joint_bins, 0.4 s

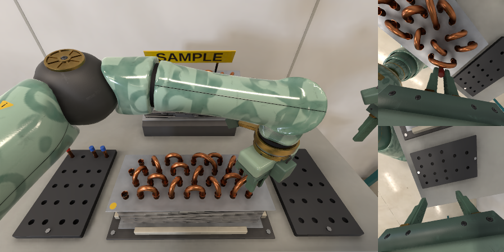R joints 108 76 -87 103 -130 126 -108, 444 -436 223, -1 0 -100, 100 1 -1, 70. L joints 112 -14 -97 82 133 -99 -25, 381 -148 178, 1 0 -100, 51 -86 0, 14. Torso joints 283. Base. Head 0 41. Camera 173 0 527, 76 0 -65, 0 -100 0

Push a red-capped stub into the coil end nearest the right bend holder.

128 128 128 128 128 128 128 163 129 128 129 127 130 127 127 68 128 128 128 128 128 128
